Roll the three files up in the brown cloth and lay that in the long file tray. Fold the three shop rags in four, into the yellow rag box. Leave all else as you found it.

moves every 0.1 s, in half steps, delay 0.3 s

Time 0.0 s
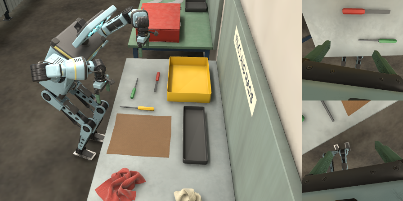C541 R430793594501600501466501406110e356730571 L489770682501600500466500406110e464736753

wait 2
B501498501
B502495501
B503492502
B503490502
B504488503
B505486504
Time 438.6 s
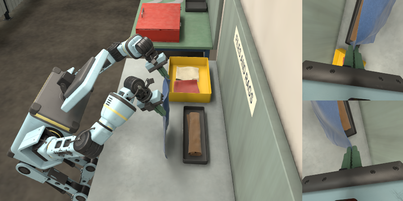C541 R518739497557582506582445485002e439737451 L524741569555582483417556499001e453736630

hold
hold
hold
hold
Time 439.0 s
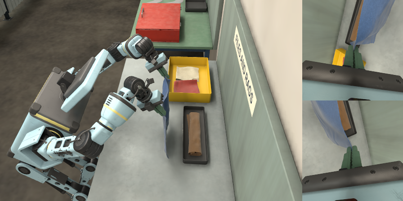C541 R518739497557582506582445485002e439737451 L524741569555582483417556499001e453736630

hold
hold
R498514500500500502500 L498514500500500502500
R496528501501500504500 L498528500501500504500
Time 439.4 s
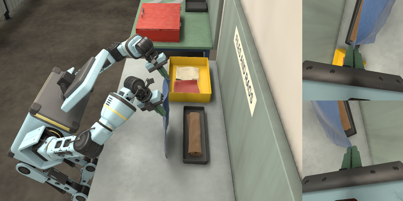C541 R518739497557582506582445485002e439737451 L524741569555582483417556499001e453736630

R496532501501500504500 L498532500501502506500
R494528499501500504500 L494528499499502506500e500506510
R488522501503498505500 L486522501497500507500
R480518502506498507500 L478516501495500507500
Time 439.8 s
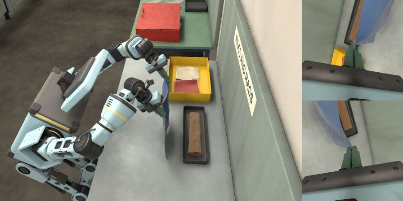C541 R518743497555583507583446485002e439739449 L524745569553583484416554499001e454738632

R472514504506498509500e492502483 L471514500495502507500
R466512503506498507500 L465512500493502508500
R458512505506500507500 L460512503493502508500
R454518504506500509500 L455516502496502509500
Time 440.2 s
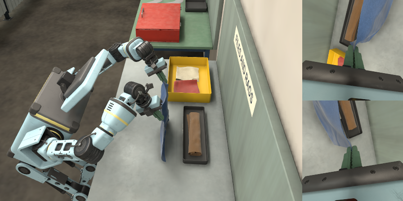C541 R514748498551585510585450484002e439741445 L520750569549585482413549499001e454740635

R452524504506498509500 L451522503496502511500
R447528503506496511500 L445528502494502511500
R442534505506498511500 L441534503494502511500e487514536
R440538507505498511500e484516467 L439538503497502513500e487514534
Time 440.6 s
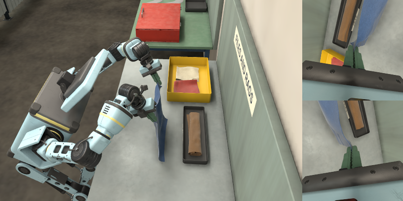C541 R505751499546587514588456483002e436743439 L511753569543587478410544499001e452742641

R438544506503496514500e485516470 L437544504499504515500e490518531
R440550505503496516500e488520474 L440550505501504516500e494520528
R444556504502496518500e490524475 L444554504501504516500e495522524
R447552503501496516500 L446552504501504516500e495520522
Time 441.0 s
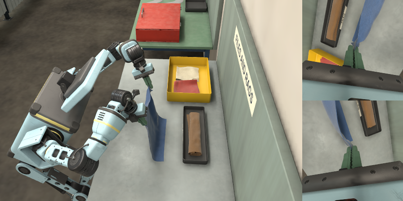C541 R492759500539590519592464483002e433747433 L498761570535590474407536499001e450746649

R451550503499496515500 L452550504503504516500e498520517
R457544501497498513500 L458546503505504513500e499516513
R464542502497498513500 L464542504505502511500e498510509
R469538501496498511500 L468536503505502511500
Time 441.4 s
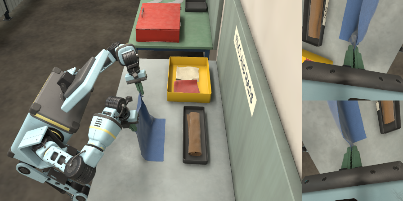C541 R480771501528594521596475485002e431752428 L486773571524594475403525502001e449750654

R482522500497498507500 L482522502
R494506501
L500500500
R500500500
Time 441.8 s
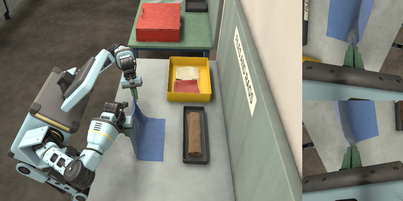C541 R472779501520596519598482487002e431755426 L478782572516596478402517505001e449752655

hold
L500500500
R502500500
hold
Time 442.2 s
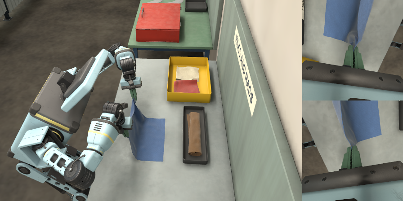C541 R472780502519596519598483488002e431755426 L478782572516596478402517505001e449753655

hold
hold
hold
hold
